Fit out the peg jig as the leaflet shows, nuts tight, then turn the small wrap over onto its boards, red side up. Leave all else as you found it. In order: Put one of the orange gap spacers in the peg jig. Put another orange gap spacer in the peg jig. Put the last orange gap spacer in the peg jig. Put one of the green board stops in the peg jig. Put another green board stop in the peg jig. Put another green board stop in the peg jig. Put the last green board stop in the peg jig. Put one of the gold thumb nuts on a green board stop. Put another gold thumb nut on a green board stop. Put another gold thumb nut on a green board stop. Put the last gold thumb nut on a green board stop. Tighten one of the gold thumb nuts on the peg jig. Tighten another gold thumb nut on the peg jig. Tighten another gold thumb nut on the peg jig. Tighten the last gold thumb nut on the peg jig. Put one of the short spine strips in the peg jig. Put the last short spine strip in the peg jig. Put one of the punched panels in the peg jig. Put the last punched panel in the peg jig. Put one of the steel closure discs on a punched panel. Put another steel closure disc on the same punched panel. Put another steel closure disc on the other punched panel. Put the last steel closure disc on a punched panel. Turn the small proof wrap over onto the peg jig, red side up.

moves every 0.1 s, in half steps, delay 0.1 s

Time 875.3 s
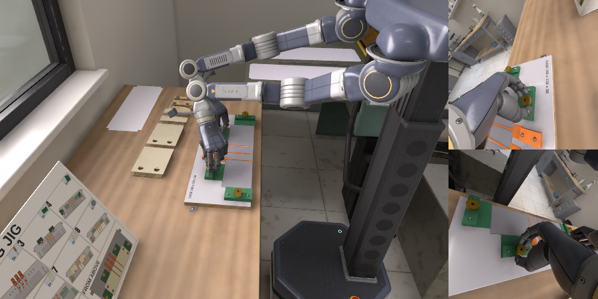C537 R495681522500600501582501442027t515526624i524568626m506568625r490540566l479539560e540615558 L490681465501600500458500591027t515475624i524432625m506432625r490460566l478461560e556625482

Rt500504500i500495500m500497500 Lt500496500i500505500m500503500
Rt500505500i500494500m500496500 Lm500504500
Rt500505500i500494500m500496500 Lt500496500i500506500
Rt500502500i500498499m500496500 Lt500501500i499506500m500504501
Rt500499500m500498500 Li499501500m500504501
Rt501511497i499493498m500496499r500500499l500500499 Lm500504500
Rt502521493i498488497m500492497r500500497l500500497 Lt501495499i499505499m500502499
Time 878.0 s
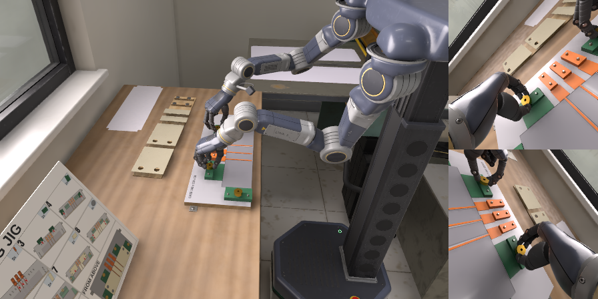C537 R495681522501600499409500458016t514531624i525561626m506563625r490543556l478541551e579639582 L490681465500600499594500466016t515470624i523438626m506439625r490457556l478458551e586656459

R502498498502572498500 L504500498500578498500e441484505
R502498498500576498500 L504500498500584498500
R502500498502580500500i496485494 L504500498502592498500
R502500496502584500500e456508444 L504500498500594498500
R500500498502588498500 L504498498500576498500
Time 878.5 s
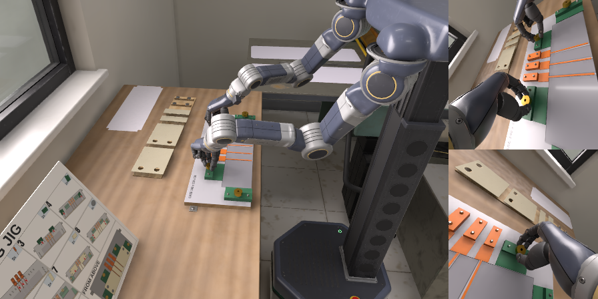C537 R495681521500600499404500529015t514531624i525561626m505562624r490543556l478541551e577648570 L490681465499600500541500409016t515470624i523438626m506439625r490457556l478458551e570652458

R502500498502588498500 L504498496500552498500
R502498498502574500500 L504498496500528498500
R502498498502554498500e459486463
R502498498500528498500
hold
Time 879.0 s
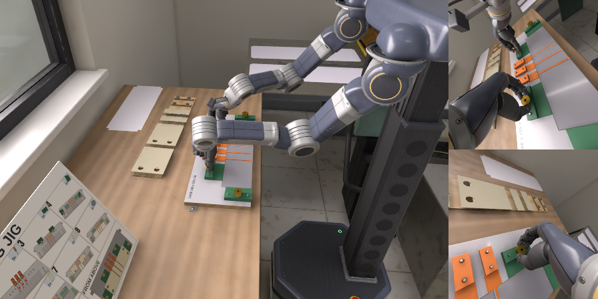C537 R495681521499600499442500582015t514531624i524561626m505562624r490543556l478541551e565646556 L490681465499600500507500400016t515470624i523438626m506439625r490457556l478458551e559648455

hold
R502498498502496498500t505521493i498489496m501492497 L504498496500494500500t502481493i498514495m500509496
R502498498502492498500t502507498i499496499m500497499 L504498496500490500500t500493499i499505499m500503499
R502494498500486500500t500499500i500501500m500501500 L504494496500484500500t500501500i500499500m500499500
R502490498500478500500t500498500i500502500m500502500 L504490496500476498500t500502500i500498500m500498500
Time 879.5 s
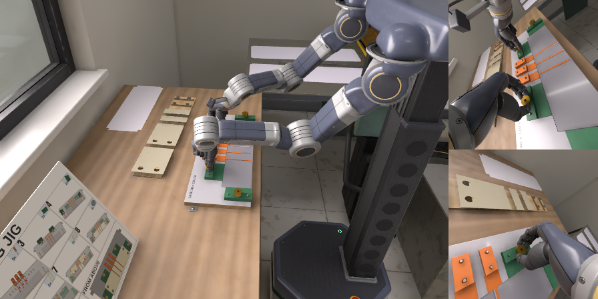C537 R495680521500600500440500580017t514530624i524562626m505563625r490543556l478541551e564646555 L490680465499600500512501401018t514471624i523437626m506438626r490457556l478458551e560648456

R502486498500462500500t500497500i500503500m500503500 L504488498500462498500t501503499i500497499m500498499e523508516
R504486498500448498500t500497500i500504500m500503500 L504486498498446500500t501504499i500496499m500497499e539512519
R504490500500428498500t500497500i500505500m500504500r500498504l500500503e538500551 L504488500498422500500t501502500i500495499m500496499r500502504l501502502e561522517
R504494500500410500500t501498500m501502500l500499503e547498564 L502492500500402500500i500497500l500501503e579526513
R504496502498402500500r500498507l501498506 L502496500500396500500i500499500m500498500r500502507l501502506e582524509
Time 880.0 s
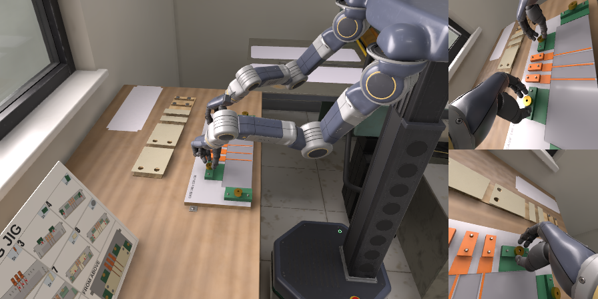C537 R495678521501600500408501540026t514526624i524567626m505568625r490542558l478541552e570647564 L490678465500600500562500421027t515475624i524432625m506433625r490458557l478459552e570652459

R502498502498402500500r500500504l500499503 L502498500500398500500r500500504l500501503
R500500500500404500500r500500504 L502500500500402502500i500501500r500500503
R500500500500408500500r500500502l500500502 L500500500498404502500r500500502l501501503e538494527
R500498502498414500500r500500502 L500500500498400500500l501501503
R500498502498420500500r500500502 L502500502500398500500r500500502
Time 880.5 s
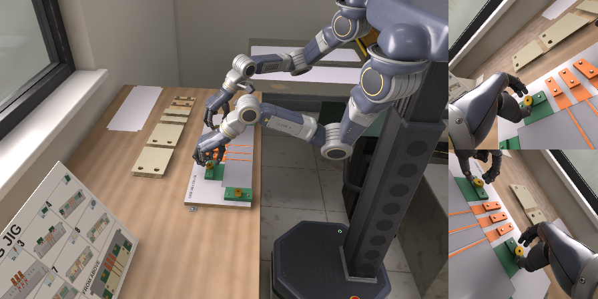C537 R495678521501600501412501452028t515526624i524568626m506568625r490541564l478540557e578640581 L490677465500600500600500506028t515474624i524432625m506432625r490459563l479461557e588655463

R500498500498422500500l500500502 L502498500498396500500r500500502l500500502
R500498500498422500500r500499501 L500498500498392498500
R502498500498418500500r500499501 L500498500498392498500r500501501
R500498498500412500500l501499501 L500498498498392500500
R500498496500406500500e423458466 L500498498498390500500
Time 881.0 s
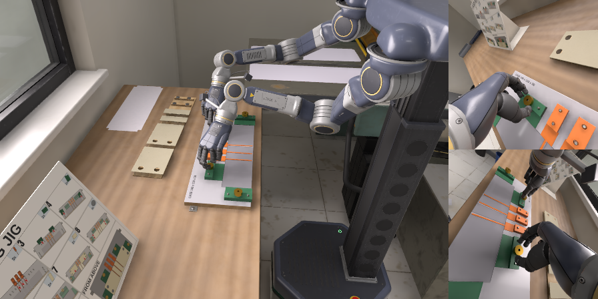C537 R495678522501600501472501404028t515526624i524568626m506568625r490540566l478540559e568630584 L490678465500600500548500588027t515474624i524432625m506432625r490459566l479461560e582644479

R500498496500402500500 L500498498500394500500
R500498498500402500500 L500502496500412500500
R502498496500404500500 L500508496500432500500
R502502496500416500500e436458425 L502510496500452500500e447462490
R502508498500432500500 L502512498500470500500
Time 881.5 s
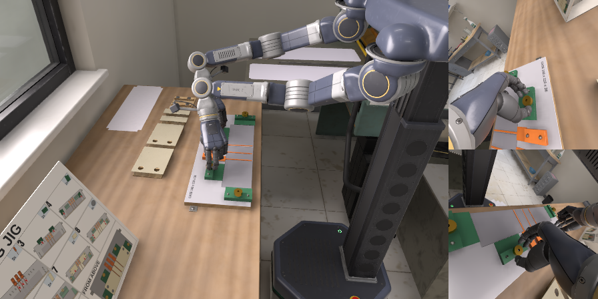C537 R494678521500600500559500419028t515526624i524568626m506568625r490540566l479539560e548619570 L490679465500600499467501594027t515474624i524432625m506432625r490460566l479461560e561628483

R502512500500454500500
R504514498502472500500 L502502498502498500500
R504508500502486502500 L502498498502500500500
hold
hold
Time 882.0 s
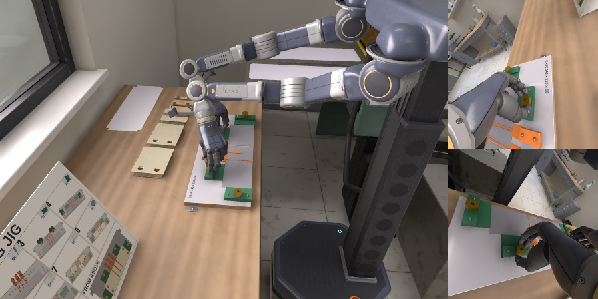C537 R495681521500600500582500442028t515526624i524568626m506568625r490540566l479539560e540615558 L490681465500600500458500591027t515474624i524432625m506432625r490460566l479461560e556625482

R502498498
Rt500504500i500494499m501497500 Lt500497500i500504500m500503500
Rt500505500i500493499m501496500 Lm500504500
Li500505500m500504500
Rt500504500i499500500m500496500 Lt500497500i500505500m500504500
Rt500499500m500496500 Li500505500m500504500
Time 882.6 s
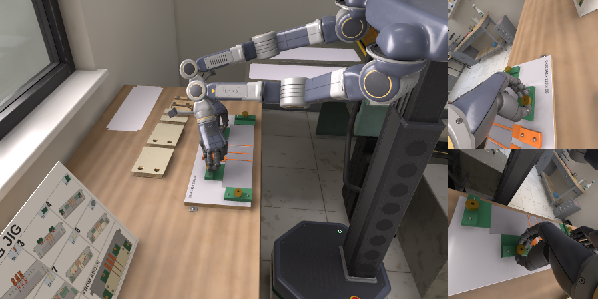C537 R494681521500600500582501442021t515529625i525564625m507564625r490540566l479539560e540615558 L490681465500600500459500591021t515472624i524436625m506435625r490460566l479461560e556625482

Rt500501500i499499500m499500500 Li500502499m500501499
Rt501512497i499493498m499496498r500500498l500501498 Lt501487496i499506497m500506497r500500498l500499498
Rt502522493i499488497m499492496r500500497l500500497 L502500500t502476492i498511496m500510495r500500497l501500497
R502500500500502500500t503525491i498487496m500490496l501500497 L502500500500502500500t502474490i498513496m499512495
R502498498500518500500i498486496m500489496r500500497l501500497 L504498498500516500500i498513496m499513495r500500497l501500497
R504498498500536500500r500500497 L504498498500536500500t502475491i497514495r500500497
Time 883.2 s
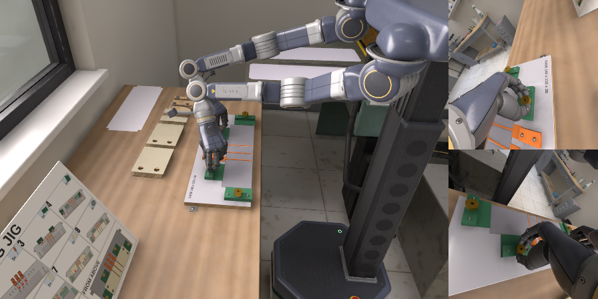C537 R494681521500600501578501437017t514532624i524564625m506563625r490540563l479539557e541616559 L490681465500600500463500593016t516469623i524439625m506437624r491460563l479461557e558626483

R504498500500554500500l500500498e530518551 L504498500500556500500l500500498
R504500500500570500500t504523491i498486495r500500497l500500498 L504500500500570500500r500500497l500500498
R504500500500580500500t504525490m499489495l500500498 L506500500500582500500e575552496
R504500498500584500500t504527490i497485495m499488495r500501497l500501498 L506500498500590500500t501475490r499500497l500499498
R504498498500584500500l500501498 L504500498500590500500
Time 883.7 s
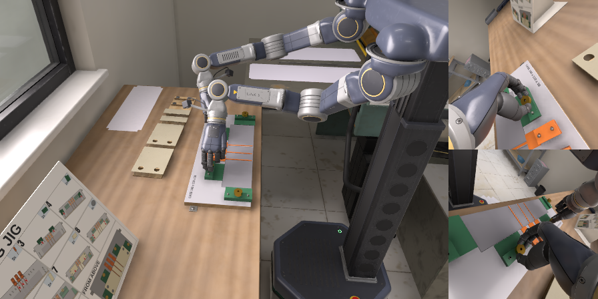C537 R494681522501600501530501405016t514531624i525563625m506562625r490540559l479539554e551622573 L490681465500600500523500597016t517469624i523438625m506437625r491460559l479461554e572636483

R504498498500582502500m500489495r500501498e566532546 L504500498500588500500
R504500498500576502500l500501499 L504500498500586500500t499476490r500499499l500499498
R504500496500572500500 L504500498500584500500
R502498496500568500500r499501499l500501499 L504500498500582500500
R502498496500562500500 L504500496502578500500r500498499l500499499e516528455
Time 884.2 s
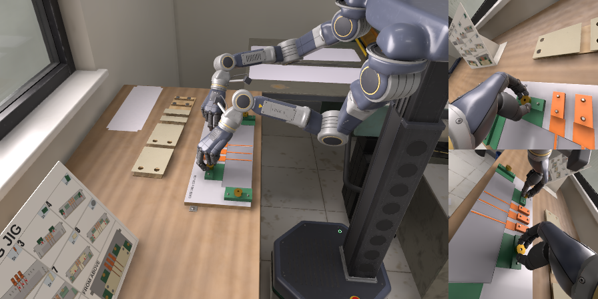C537 R495681522501600500457501409016t513531624i523563626m506562625r491541557l478541552e569631584 L490681465501600499587500549016t517468623i523438625m506437625r490459557l478459551e588650472

R504500496500560500500 L504500496502574500500
R504500496502558500500t505527489r500502499 L504500496500574500500
R502498496502558500500e517520491 L504500496500574500500
R502498496500560500500 L502500496502572500500
R502500496500562500500 L502500496502572500500
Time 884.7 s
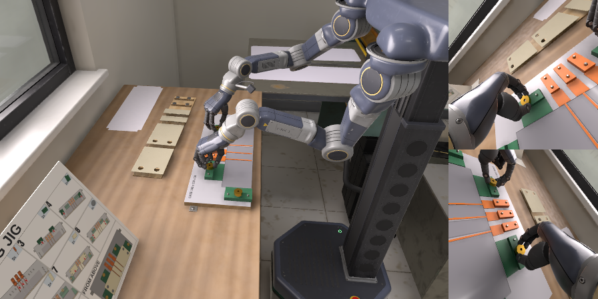C537 R495681522501600499415500447016t513531624i523563625m506562625r490543556l478541551e577637584 L490681465500600499598500480016t516469623i523438625m506437625r490458556l478458551e588656461

R502500494502566500500 L502500496502574500500t499476491r500499499e452492498
R502498494502572500500 L502500496502580498500
R502498494502576498500e480526450 L502500496502584498500
R500500494502580498500 L500500496500590500500
R500500494502584500500 L500500496500594500500
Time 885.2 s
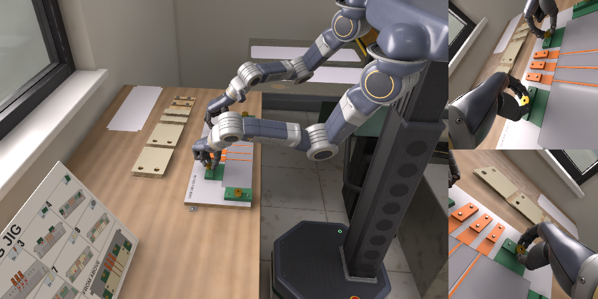C537 R495681522501600499401501513016t513531624i523562625m506562625r490543556l478541551e578646573 L490681465500600500557500418016t515469624i523439625m506437625r490457556l478458551e575654459

R500500496502590500500t507527489e445500439 L500498496502576500500
R500500496502590498500 L500498496502552500500
R500498496502574498500 L500500496500526500500
R500498494502552500500 L500498496500508500500
R500498496502528500500
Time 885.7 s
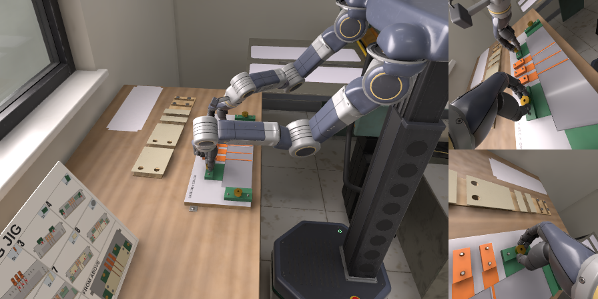C537 R495681521500600498437501578016t513531624i523562625m506562624r490543556l478541551e566647558 L490681465500600500508500400016t515469624i523439625m506437625r490457555l478458551e559648455

R500498496
hold
hold
R500498496502496498500t504514496i499492498m500494498 L500500498500494500500t500487496i500507498m500507497
R500498496502490498500t500501500i500499500m500499500 L500498498500490500500t500499500i500501500m500501500
R500494496500484500500t500498500i500501500m500501500 L500496496498484500500t500501500i500498500m500499500
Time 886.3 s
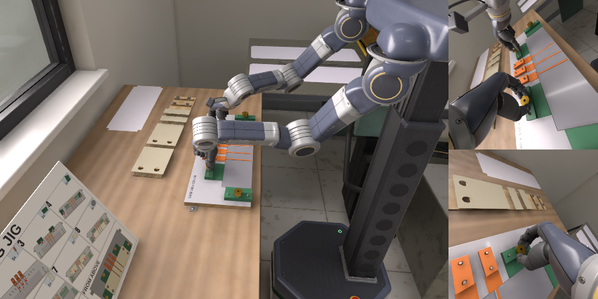C537 R495681521500600499442500582017t513531624i524563626m506562625r490543556l478541551e564646555 L490681465500600501509501400017t515469624i524439625m506437625r490457555l478458551e560648456

R500490496500476500500t500498500i500503500m500503500 L500492498498476500500t500503500i499497500m500498500e515504513
R502488496500462498500t500497499i500504499m500504499e512498529 L502488498500462502500t500503500i499497500m500497500e527508518
R504488498500448498500e521498540 L502486498500448502500
R504488500500428500500i500502500e538502551 L504488498500424500500m500499500
R502492502500410500500t501499500r500499502l501498502e549500560 L504492502500402500500t500501500i500499500r500501501l500500501
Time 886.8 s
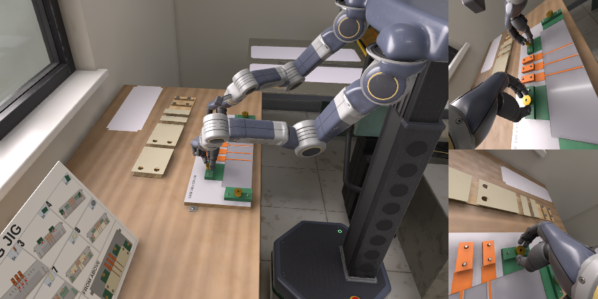C537 R495678521500600499421501561025t513527624i524567625m506567624r490543556l478541551e568647561 L490679464499600500538500407024t515473624i523434626m506433625r490457555l478458551e566650459

R502496502500402500500t502499501m500500501r500498506l501498505e547490564 L504496502500396500500r500502504l500502504
R502498502500402500500r500498504l500499504 L502498500500398500500i501499500m500499500l501503504
R502500500500404500500m500500501r500497504l500499503 L500500500500402500500i501499500r500502507l500501504
R500500500498408500500r500498503l500500502e501456558 L500500500500402500500l500500502
R500498502498414500500m500501500r500499503 L502500500498400500500r500500504l500500502
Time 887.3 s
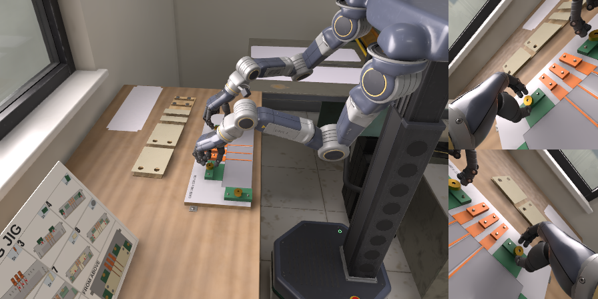C537 R495678521501600501403501475027t514525624i524568626m506567625r490541561l478540555e578643578 L490678465500600500597500478026t514474624i523433626m506432625r490459560l478461555e586656461

R500498504498420500500r500500502l500500502 L502498502498398500500m501500500r500500502
R500498502498422500500r500500502 L502498502498396500500r500500502l501500502
R500498500500422500500r500500502l500500502 L502500502498394500500e466444571
R500498498500418500500 L500500500498392500500l500500502
R500498498498412500500r500501501 L500498500500392498500r500500501l500500502
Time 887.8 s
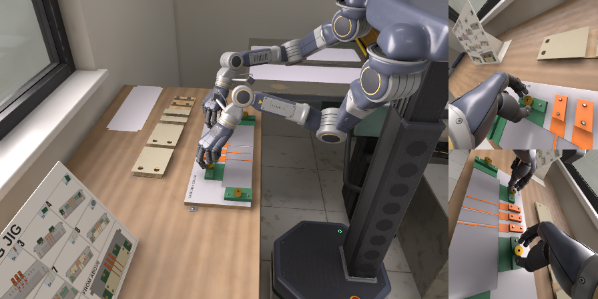C537 R495678522501600501449501414028t514525624i524568626m506568625r490539565l478539558e571631585 L490678465500600500572500569027t514474624i524432626m507432625r490460565l479460557e586647476

R500498498498406500500r500501501l501500501 L500498498500392498500
R500498496500402500500 L500498498498394500500
R500498496500402500500e415450437 L500502496498410500500
R500498496500404500500 L500506496500430500500
R502502496500416502500 L502510498500454500500
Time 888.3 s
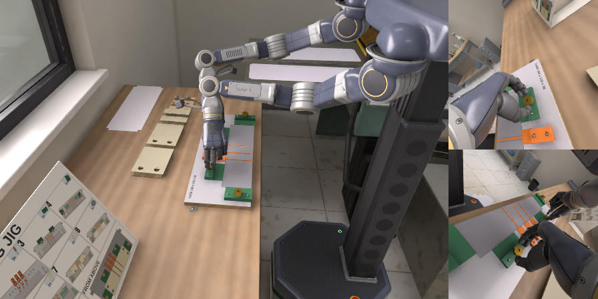C537 R495678522501600501536500407028t514525624i524568626m506568625r490540566l479539560e551621574 L490678465500600499482501598027t514474624i524432626m507432625r490460566l478460559e564629484

R504508496500432502500 L502512498502472500500
R504512500502454500500 L504508498502486500500
R502514500502472500500
R502508500500486500500
hold
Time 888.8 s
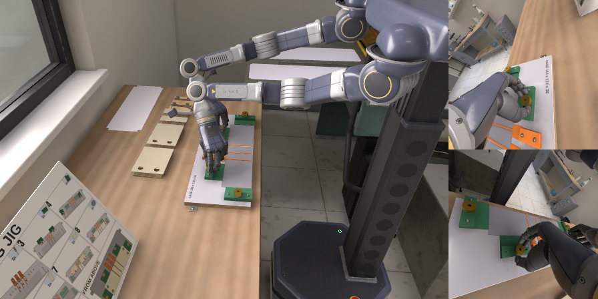C537 R494680521500600500580500440028t514525624i524568626m506568625r490540566l479539560e541615558 L490681465500600500458500591027t514474624i524432626m507432625r490460566l478460559e556625482

hold
hold
Rt501505500i500494500m500495500 Lt501496501i500506500m500505500
hold
Rt500505500i500494500m500495500 Li500506500m500505500
Rt500504500i500499499m500495500 Lt500500499i500501500m500506500
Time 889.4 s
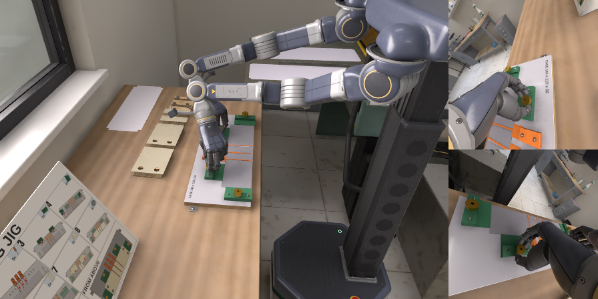C537 R494681521500600500581500442021t515529624i524565626m506565625r490540566l479539560e540615558 L490681465500600500458500591021t515472625i524436626m507435626r490460566l478460559e556625482

Rt500499500m500495500 Lt500500499i500501499
Rt501505499i499494499m500498499 Lt500492498i499506498m499503498
Rt501515496i498488498m500494497r500500497l500500498 Lt502481495i498511497m499506496r500500497l500500498
Rt502523492i498485496m500491495 Lt503472491i498514496m499510495
R502500500500510500500t502524491i498484495m500490495r500500497l501500497 L500498500500510500500t502478493i498512496m500508496l501500497
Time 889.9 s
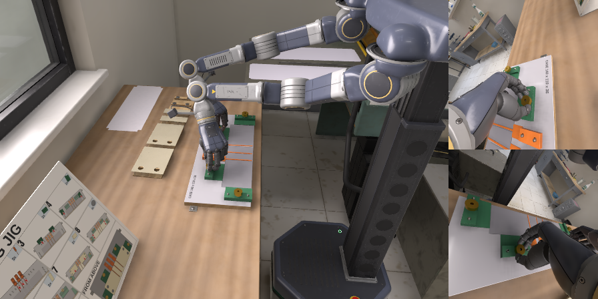C537 R495681521500600500581500442017t515530624i524564626m506562625r490540565l479539559e540615558 L490681465500600500458500591017t515470624i524437626m506438625r490460565l478460558e556625482

R502500500500526500500t502522492i498485495m500491496r500500497l501500497 L502498498500526500500r500500497e521508510
R502498500502544500500t503520493i497486495r500500497e523510542 L502498498500546500500i498513496m500509496l501499498
R504500500502564502500t504518494r500500497l500500498 L502498500500564500500t503478492r500500497l500500498
R504500500500576502500t505521493i497486495m499490496r500500497l500500498 L504500500500576500500t503477492m499510496r500500497l500500498
R502498500500582500500t506524491i497485495m499489495l500500498 L502500498500586500500i497514495l500500498
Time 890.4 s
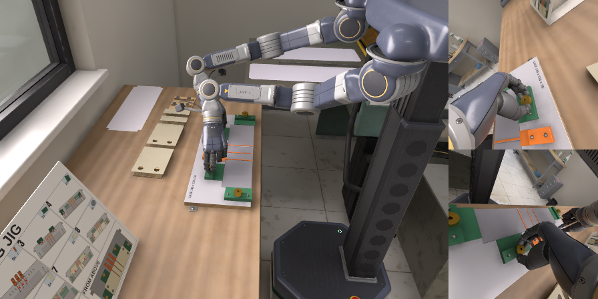C537 R495681521500600501552501414016t513531624i524563626m507562625r490540561l479539555e546619567 L490681465501600500498500600016t515469624i525437626m506438625r491460561l479460555e566631484

R502500498500584500500t507527489i497484494m499488494r500501497l500501498e566534558 L502500498500590500500t503477492r500499497l500499498
R502500498500584500500l500501498 L504498498500590502500t503474490i496515494m500511495l500499498
R504498498500580500500t507527489 L504498498500586500500t503472489i496516494m500512494l500499498e557546463
R504498498500574502500m500489495r499501499l500501499 L502500498500584500500t502473489r499499499
R504498498500570502500 L502500498500582500500r499499499l500499499
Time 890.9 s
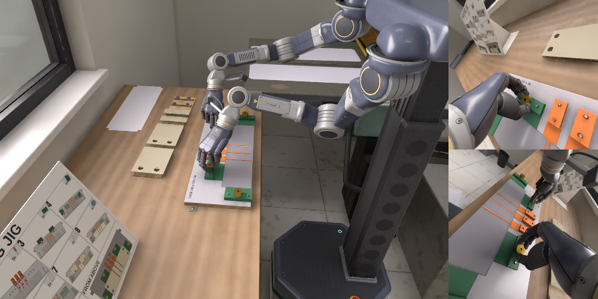C537 R495681522501600501477501403015t513531624i525563626m506561624r491541557l479541552e564628582 L490681465501600500574500568015t516468624i524437626m505439625r491459557l479459552e585646477

R504498496500566500500e541518515 L502498498500580500500i497517494m501512495
R504498496500562500500r500501499l500501499 L502498498500576500500
R504498496500558500500 L502498498500574500500r500499499
R504498494500558500500 L502498498500572500500
R504498494500560500500t508527489r500501499 L502498498502572500500
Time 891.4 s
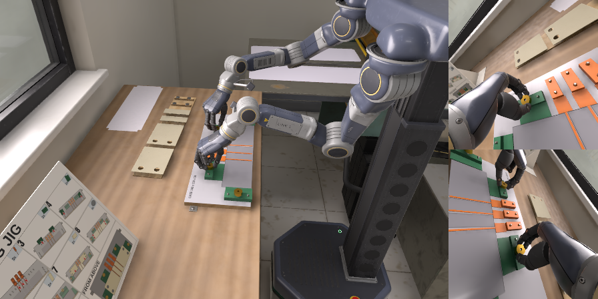C537 R495681522501600500425501434015t513531624i525562626m507561624r490542556l478542551e575634585 L490681465500600499600500500016t516468624i524437626m506438625r490458556l478458551e590655464

R504498494502562500500 L504498498502572500500e469500487
R502498494502564500500 L504500498502574500500
R502498494500568500500 L502500500502576500500t500474489r500499500
R502498494500572500500e488530451 L502500500500580500500
R503498492502576500500 L502500498500588500500
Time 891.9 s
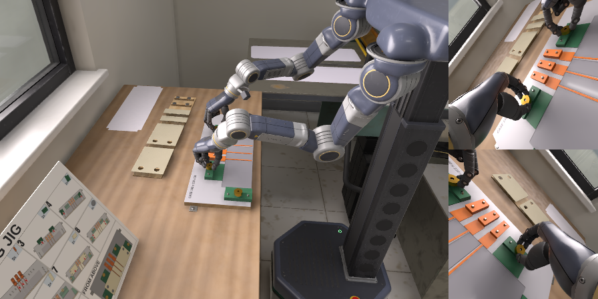C537 R495681522501600499400501491015t514531624i525562626m507561624r490543556l478542551e579644578 L490681465500600500576500434016t515468624i524438626m506438625r490457556l478458551e580655459

R503498492502582500500t509528489e461516443 L502500498500594500500e414468495
R501498492502588500500e449506440 L502498498500586500500
R500498494502590500500e439496435 L502498496502564500500
R500498494502582500500 L502498496502538500500t503472489
R500498494502564500500 L502498498500516500500
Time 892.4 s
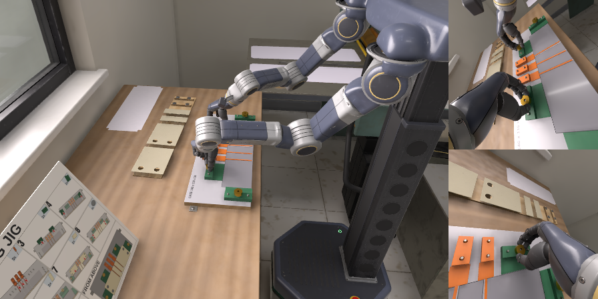C537 R495681522500600499425501566016t514531624i525562626m507561624r490543556l478542551e569647562 L490681465500600501512501401016t514469624i524438626m506438625r490457556l478458551e561648457

R500498494502540500500
hold
hold
Rt510528488i496483494
R498498494
